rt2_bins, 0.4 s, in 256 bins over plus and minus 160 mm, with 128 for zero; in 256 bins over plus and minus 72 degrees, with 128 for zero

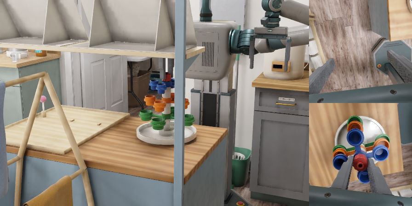R 602 15 268, 1 1 -100, -93 36 -1, 35. L 427 401 303, 0 0 -100, 0 -100 0, 128. Base. Camera 2226 708 618, -88 -41 -26, -42 91 0

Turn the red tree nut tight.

0 127 128 128 128 128 128 164 128 128 128 128 128 128 0 128 128 128
